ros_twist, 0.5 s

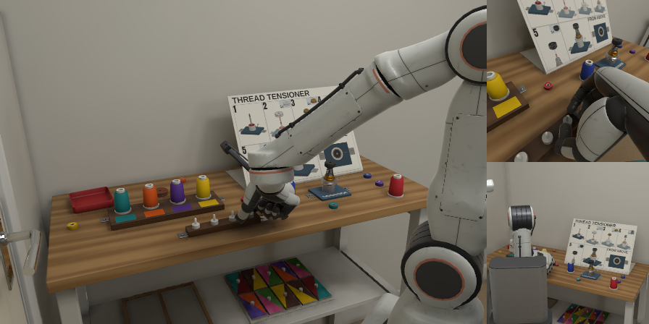R 537 -80 879, 52 1 -85, 3 -100 0, 10, tips 24 44 155, 25 89 156, 9 62 106, -14 57 94, -30 56 85. Base. Camera -62 684 1378, 59 -73 -34, -78 -62 -2

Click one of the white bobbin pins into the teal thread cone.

twist: {linear: {x: 0.001, y: 0.001, z: -0.006}, angular: {x: 0.00, y: 0.00, z: 0.00}}
gripper: {position: 0.002}
thumb: {thumb_x: 0.000, thumb_y: 0.009, thumb_z: 0.000}
index: {index_x: 0.003, index_y: -0.010, index_z: 0.000}
middle: {middle_x: 0.000, middle_y: 0.000, middle_z: 0.000}
ring: {ring_x: 0.000, ring_y: 0.000, ring_z: 0.000}
little: {little_x: 0.000, little_y: 0.000, little_z: 0.000}
cmd_vel: {linear: {x: 0.000, y: 0.000}, angular: {z: 0.000}}
